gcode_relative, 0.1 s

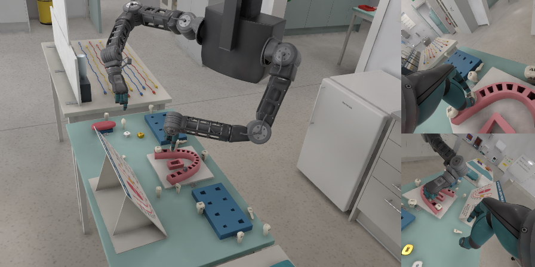R 414 -318 240, 0 1 -100, 48 88 1, 29, tips 15 17 124, 15 77 125, 6 44 74, -10 40 66. L 319 -96 69, 1 0 -100, 72 69 1, 5, tips 15 -31 124, 16 -59 125, 7 -45 63, -10 -43 56. Base. Camera 1443 750 1082, -71 -44 -55, -58 81 9

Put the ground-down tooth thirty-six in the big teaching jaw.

T2 G91 G1 X0.0 Y0.2 Z-2.2 A0.0 B0.0 C0.0 S0.0
